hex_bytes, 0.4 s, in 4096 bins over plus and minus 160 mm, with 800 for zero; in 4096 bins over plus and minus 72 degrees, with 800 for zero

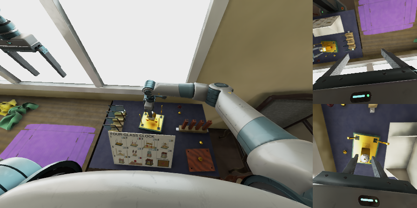R -35 675 406, 0 100 0, -22 0 -98, 52. L -519 328 416, 0 100 0, -100 0 7, 128. Base. Camera 1635, 0 81 58, 100 0 0

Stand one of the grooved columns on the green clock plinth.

8FC8065E38008017EA981800800800800800800000800800800
